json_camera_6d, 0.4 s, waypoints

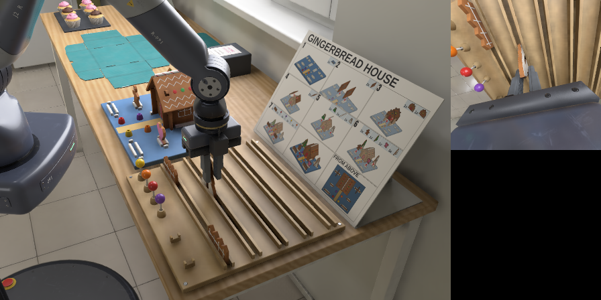R -28 52 917, -1 82 57, 90 -25 37, 14. Base. Camera 620, 1 -83 -57
{"arm": {"position": [-0.028, 0.052, 0.917], "rotation": [-0.441, -0.514, 0.736, 0.897, -0.246, 0.366], "gripper": 0.014}, "base": [0.000, 0.000, 0.000]}

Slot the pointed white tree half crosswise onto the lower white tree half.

{"arm": {"position": [-0.028, 0.051, 0.917], "rotation": [-0.449, -0.512, 0.733, 0.894, -0.249, 0.373], "gripper": 0.007}, "base": [0.000, 0.000, 0.000]}
